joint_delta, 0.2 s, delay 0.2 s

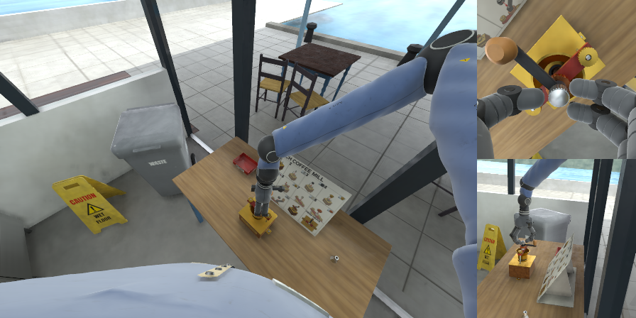R joints 98 10 -127 123 -55 -12 5, 495 26 205, -1 1 -100, -98 -21 1, 26, tips 0 -25 159, 15 23 160, -15 23 160. Torso joints 910. Camera 131 19 961, 61 19 -77, 29 -96 0

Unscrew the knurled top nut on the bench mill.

R500500500500500499500490t500505500i500495500m500495500
